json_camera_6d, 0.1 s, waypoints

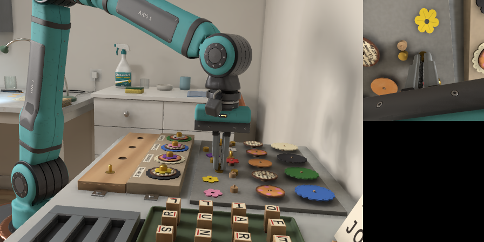R 81 89 744, -3 98 21, -99 -5 9, 5. Camera 264, 3 -98 -21
{"arm": {"position": [0.081, 0.089, 0.744], "rotation": [-0.102, 0.205, -0.973, -0.994, -0.053, 0.093], "gripper": 0.005}}

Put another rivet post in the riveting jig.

{"arm": {"position": [0.079, 0.065, 0.740], "rotation": [-0.113, 0.203, -0.973, -0.993, -0.056, 0.104], "gripper": 0.000}}
